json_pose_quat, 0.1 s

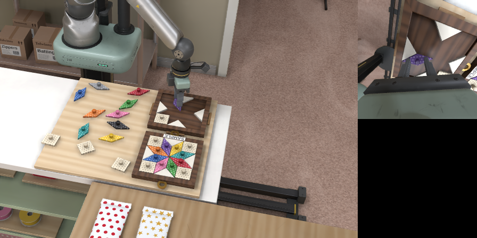R 318 453 49, 0 0 -100, 93 38 0, 36. Camera 1719 621 1265, -73 -8 -68, -17 98 7
{"arm": {"position": [0.318, 0.453, 0.049], "rotation": [0.002, 0.558, 0.830, 0.002], "gripper": 0.036}}

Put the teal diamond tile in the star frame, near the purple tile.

{"arm": {"position": [0.319, 0.453, 0.054], "rotation": [0.001, 0.562, 0.827, 0.002]}}
